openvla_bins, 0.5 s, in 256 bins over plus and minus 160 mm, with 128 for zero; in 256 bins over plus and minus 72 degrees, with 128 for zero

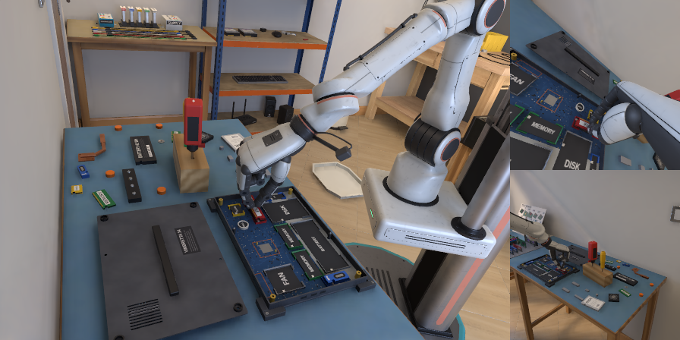R 1 72 841, -16 77 61, -96 3 -29, 0, tips 21 59 176, 24 77 177, 9 65 89, -14 61 79, -32 59 72. Base. Camera 1345, 13 -84 -52

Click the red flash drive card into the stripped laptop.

127 134 132 128 131 129 0 128 128 128 128 128 128 128 128 128 128 128 128 128 128 128 128 128 128
